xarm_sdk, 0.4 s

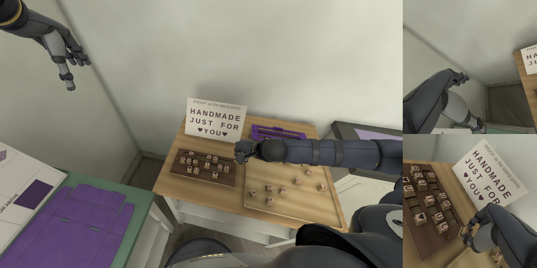R 425 -246 87, -3 5 -100, 99 12 -3, 4, tips 15 34 124, 16 61 125, 7 45 63, -10 43 56, -22 42 51. L 536 202 475, 0 0 -100, -100 0 0, 96, tips 15 12 123, 21 -106 124, 4 -106 125, -13 -107 122, -28 -104 102. Base. Camera 125 -17 666, 63 -13 -77, -21 -98 0
right.set_servo_cartesian([425.3, -246.2, 87.0, -178.4, -3.0, 96.9])
right.set_gripper_position(36)
right.move_thumb(15.2, 34.0, 123.9)
right.move_index(16.3, 61.2, 125.3)
right.move_middle(6.6, 44.8, 62.8)
right.move_ring(-10.4, 42.9, 55.8)
right.move_little(-21.9, 41.6, 50.8)
left.set_servo_cartesian([536.1, 201.7, 474.7, -180.0, 0.1, -90.0])
left.set_gripper_position(850)
left.move_thumb(15.1, 12.0, 123.1)
left.move_index(21.1, -105.7, 124.2)
left.move_middle(4.0, -106.2, 125.3)
left.move_ring(-12.5, -106.9, 121.5)
left.move_little(-28.1, -104.4, 102.2)
base.move(0.0, 0.0, 0.0)

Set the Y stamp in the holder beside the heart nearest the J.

right.set_servo_cartesian([418.0, -137.9, 86.1, -175.6, -10.0, 69.4])
right.set_gripper_position(0)
right.move_thumb(17.1, 51.3, 118.1)
right.move_index(18.2, 45.5, 119.4)
right.move_middle(6.6, 44.8, 62.7)
right.move_ring(-10.6, 43.3, 55.6)
right.move_little(-21.3, 41.1, 51.7)
left.set_servo_cartesian([536.8, 202.5, 474.4, -180.0, 0.0, -90.0])
